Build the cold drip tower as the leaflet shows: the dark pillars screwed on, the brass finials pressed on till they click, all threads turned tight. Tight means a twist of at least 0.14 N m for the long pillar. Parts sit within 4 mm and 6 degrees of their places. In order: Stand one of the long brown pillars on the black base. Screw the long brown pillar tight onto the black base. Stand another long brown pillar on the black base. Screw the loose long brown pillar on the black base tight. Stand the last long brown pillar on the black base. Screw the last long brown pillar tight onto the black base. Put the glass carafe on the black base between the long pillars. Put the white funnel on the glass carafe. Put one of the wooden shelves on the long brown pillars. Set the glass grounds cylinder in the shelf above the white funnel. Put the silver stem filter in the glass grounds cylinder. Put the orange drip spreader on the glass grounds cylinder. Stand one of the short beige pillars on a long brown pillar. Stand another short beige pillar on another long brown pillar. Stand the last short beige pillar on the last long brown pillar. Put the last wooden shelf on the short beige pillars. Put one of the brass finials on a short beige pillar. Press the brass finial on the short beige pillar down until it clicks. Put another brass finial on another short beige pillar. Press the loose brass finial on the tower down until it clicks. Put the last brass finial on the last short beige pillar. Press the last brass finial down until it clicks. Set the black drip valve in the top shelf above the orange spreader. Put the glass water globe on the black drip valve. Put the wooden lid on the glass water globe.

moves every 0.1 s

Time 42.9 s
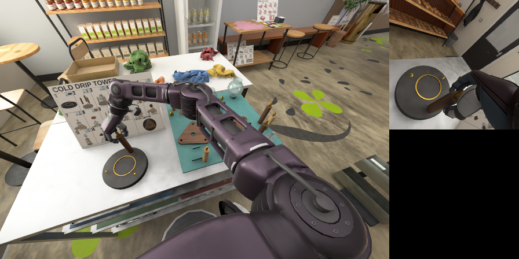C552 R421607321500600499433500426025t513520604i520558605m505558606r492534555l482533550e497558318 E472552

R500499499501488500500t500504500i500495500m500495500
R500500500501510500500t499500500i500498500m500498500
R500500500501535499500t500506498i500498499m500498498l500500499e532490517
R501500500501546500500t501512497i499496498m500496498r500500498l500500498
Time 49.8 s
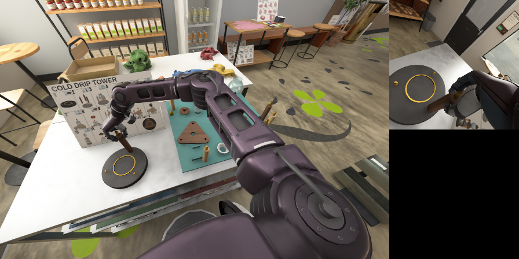C552 R421606321501600500405501470020t512523604i520556605m506555605r492534555l482533550e507550323 E472552

R500499498500539501500i499493498r500500497l500500498
R500499498499538501500t502514496i499493498m499492497l500500498e498477498
R500499498500540500500r500500498e495491498
R499499498500544500500r499500498l500500498
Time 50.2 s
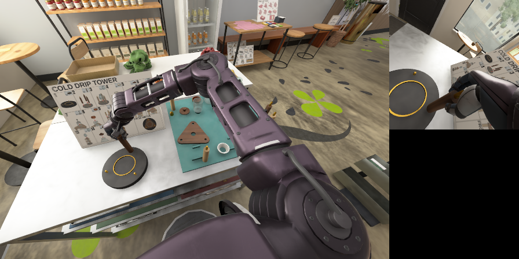C552 R422607321501600500404501528018t512524604i520555605m505555605r492534552l482533547e507542323 E472552

R499499499500547501500r499500498e480499493
R499498499501550501500
R499498499501542500500r500500498l500501498
R499498499501523500500
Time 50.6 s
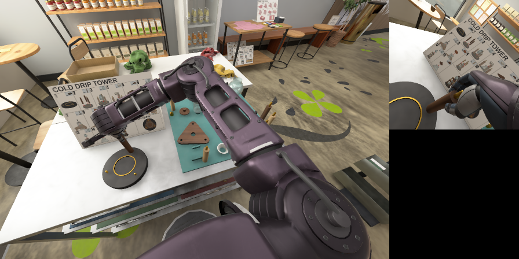C552 R421607321500600500442500582018t512523604i520555605m505554605r491534550l482533546e498542319 E472552

hold
Rr500501498l500501498
hold
Rt502508498i500497499m500496499r500500499l500500499
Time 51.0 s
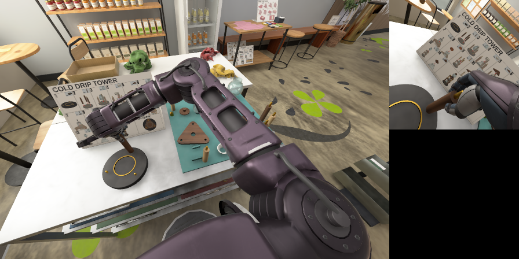C552 R421607321500600500447500585018t512523604i520555605m505554605r492535548l482535543e497543318 E472552

R499498499500502500500t500501500i500499500m500499500r500499501l500499501
R499499499500493500500t500498500i500502500m500502500l500500501
R499499499500474500500t500497500i500504500m500504500l500500501e516496507
R500499499500459500500t500496500i500506500m500505500
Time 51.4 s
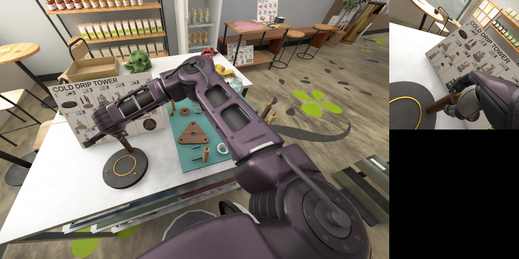C552 R421607321500600500428500570024t512520604i520557605m505557605r492533549l481535544e500542320 E472552

R501500499499454499500i500504500m500504500
R502501498499455499500e517498506
R501501498499458500500t501499500m500502500r500500503l501499502
R499500499500461501500i500501500m500502500
